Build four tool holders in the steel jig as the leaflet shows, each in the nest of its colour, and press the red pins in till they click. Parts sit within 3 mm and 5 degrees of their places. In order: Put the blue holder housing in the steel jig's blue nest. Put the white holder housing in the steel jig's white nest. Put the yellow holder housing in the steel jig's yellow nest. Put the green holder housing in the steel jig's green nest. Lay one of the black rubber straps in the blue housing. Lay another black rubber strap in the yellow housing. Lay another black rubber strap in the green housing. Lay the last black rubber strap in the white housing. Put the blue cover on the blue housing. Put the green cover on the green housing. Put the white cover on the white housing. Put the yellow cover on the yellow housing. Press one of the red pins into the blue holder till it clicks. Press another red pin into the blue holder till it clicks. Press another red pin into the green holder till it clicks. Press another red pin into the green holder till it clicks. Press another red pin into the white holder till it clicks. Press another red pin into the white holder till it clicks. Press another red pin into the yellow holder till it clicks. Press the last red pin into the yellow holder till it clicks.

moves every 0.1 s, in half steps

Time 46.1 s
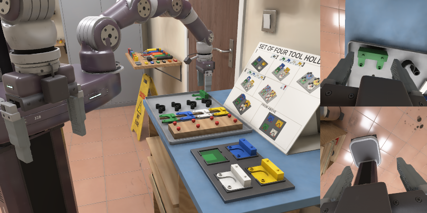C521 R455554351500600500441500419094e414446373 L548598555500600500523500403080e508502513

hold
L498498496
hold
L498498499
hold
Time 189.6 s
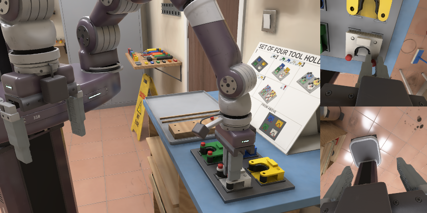C521 R455554351500600500441500419094e414446374 L541598385501600500524500403011e507486412

L497520500
hold
L497508500
hold
hold
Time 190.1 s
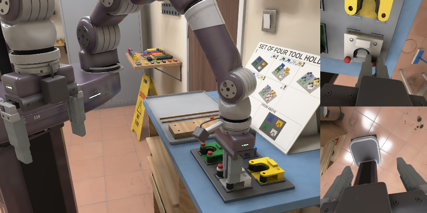C521 R455554350500600500441500419094e414446374 L541600385501600500524500403011e507488412

L497502500
L497498500499500502513
hold
L499494502
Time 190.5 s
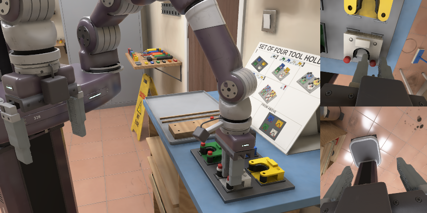C521 R455554350500600500441500419094e414446374 L541601385500600500524500403024e508488412

L498478503
L499462509
L501458536
L503462564
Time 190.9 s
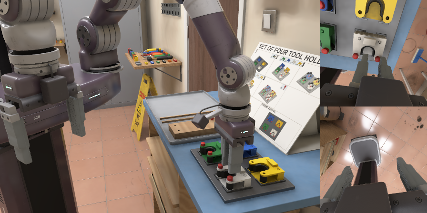C521 R455554350500600500441500419094e414446374 L541594390500600500524500403024e506482415

L506472588
L506484601
L507494606
L507498606
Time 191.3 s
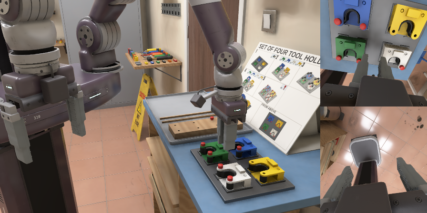C521 R455554350500600500441500419094e414446374 L542591410500600499524499403024e508475427

L505498605
L505498605
L505500605
L506500608
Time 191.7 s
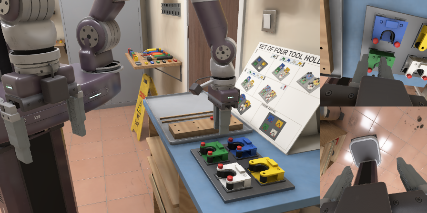C521 R455554350500600500441500419094e414446374 L543591432500600499524499403024e510472440

L507500606503500500500
L504498607
L505498605
L505500605
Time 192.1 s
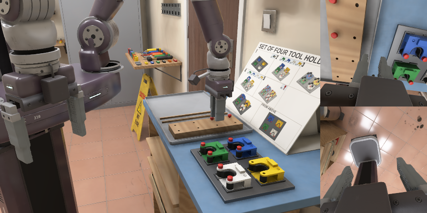C521 R455554350500600500441500419094e414446374 L544591454500600499523499403024e512471454

L505504605
L506508601
L505514585
L501520563
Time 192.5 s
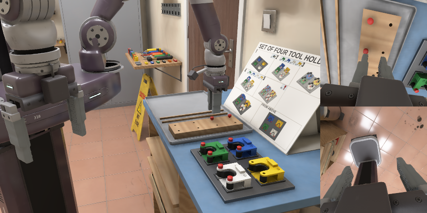C521 R455554351500600500441500419094e414446374 L545593473500600499523499403024e513473466

L500522537
L498522516
L498514503
hold
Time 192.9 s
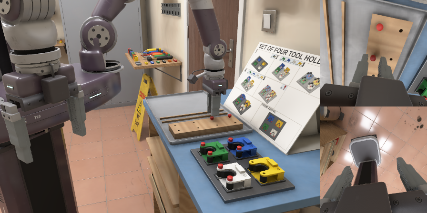C521 R455554351500600500441500419094e414446374 L545597476500600499524499403024e515477470

hold
hold
L497506500
L499514502501500498500
L500518500
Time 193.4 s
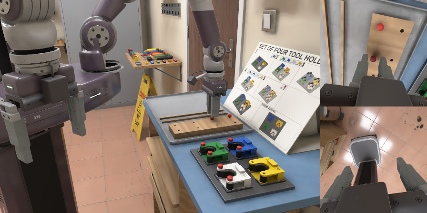C521 R455554351500600500441500419094e414446374 L545599477500600500524500403024e516478470

L498516499
L497514500
L497508500
hold
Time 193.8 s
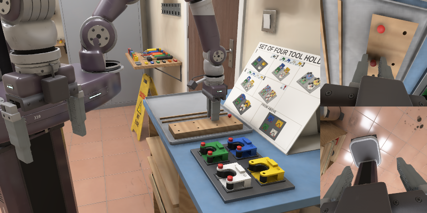C521 R455554351500600500441500419094e414446374 L545602477500600500523500403024e517481470

L498500499
L498498499500500500476
hold
hold
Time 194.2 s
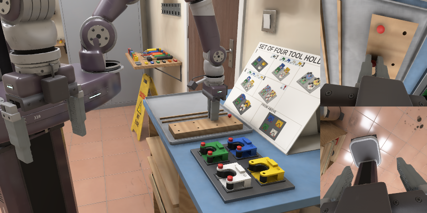C521 R455554351500600500441500419094e414446374 L545602476500600500524500403012e517481470

hold
L497496500
L497480500
L497460498
L499438487
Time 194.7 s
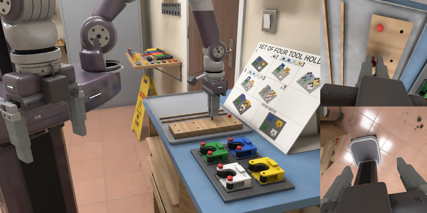C521 R455554351500600500441500419094e414446374 L545597476500600500524500403011e515478470

L500426473
L507438443
L513460413
L517478398
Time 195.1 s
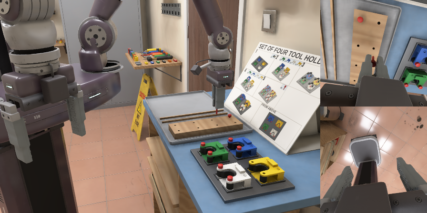C521 R455554351500600500441500419094e414446374 L548586463500600501524501403011e511469462

L517490394
L516496393
L516498393497502500500
L516498396
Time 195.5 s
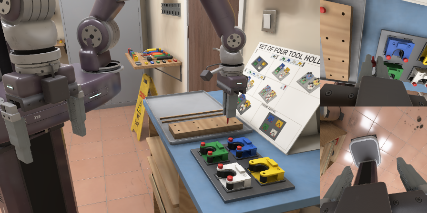C521 R455554350500600500441500419094e414446374 L552585441500600501523501403011e512471449

L516500393497500500500
L516500393
L516500396
L515502397
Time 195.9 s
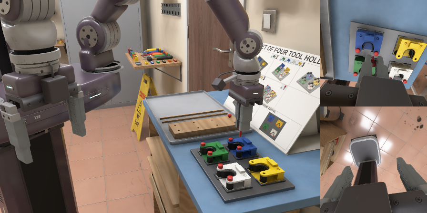C521 R455554350500600500441500419094e414446374 L557585419499600501523501403011e513475436

L514506402
L511512419
L508518441
L503520468
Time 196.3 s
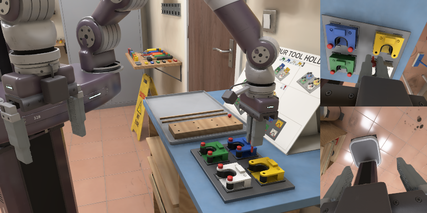C521 R455554350500600500441500419094e414446374 L559588404499600501523501403011e514482427

L501522488
L500516497
L497508500
L497502500
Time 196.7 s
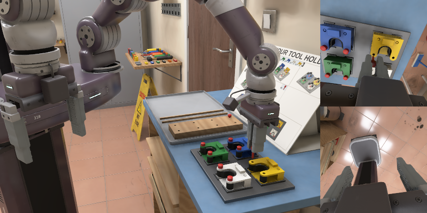C521 R455554350500600500441500419094e413446374 L559592403500600500523500403011e515485425

hold
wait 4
L498500499
L498504499
L498508499
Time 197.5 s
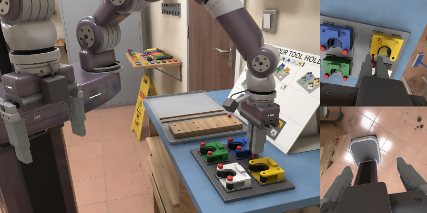C521 R455554350500600500441500419094e414446374 L560592403500600500523500403011e516485425

L499510502
L499510502
L499508502
L497508500
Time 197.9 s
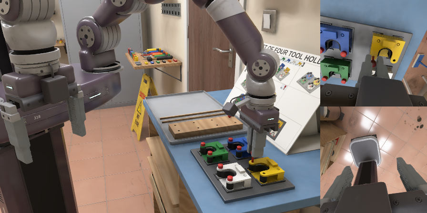C521 R455554350500600500441500419094e414446374 L560595403500600500523500403011e516487425

L497510500
L497510500
L499510502
L499512502
